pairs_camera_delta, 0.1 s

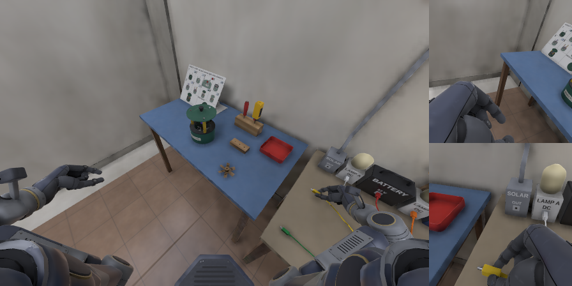R 447 214 606, -39 27 88, 73 -49 48, 2, tips 17 35 124, 16 59 126, 7 45 63, -10 43 56, -22 42 51. L -381 109 467, 56 16 81, 62 56 -55, 9, tips 16 -30 124, 16 -64 126, 7 -43 74, -10 -40 66, -22 -39 60. Base. Head 0 46. Camera 672, 0 -70 -72

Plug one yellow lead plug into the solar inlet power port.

R: position x=+1 y=-5 z=+1 rotation rx=+0.0 ry=+1.0 rz=+1.1 grip=-2 thumb thumb_x=+0 thumb_y=+9 thumb_z=-3 index index_x=+1 index_y=-8 index_z=-3 middle middle_x=+0 middle_y=+0 middle_z=+0 ring ring_x=+0 ring_y=+0 ring_z=+0 little little_x=+0 little_y=+0 little_z=+0 | L: position x=+0 y=+0 z=+0 grip=+1 thumb thumb_x=+0 thumb_y=+0 thumb_z=+0 index index_x=+1 index_y=+0 index_z=+0 middle middle_x=+0 middle_y=-1 middle_z=-1 ring ring_x=+0 ring_y=+0 ring_z=+0 little little_x=+0 little_y=+0 little_z=-1 | base forward=+0 left=+0 turn_left=+0.0
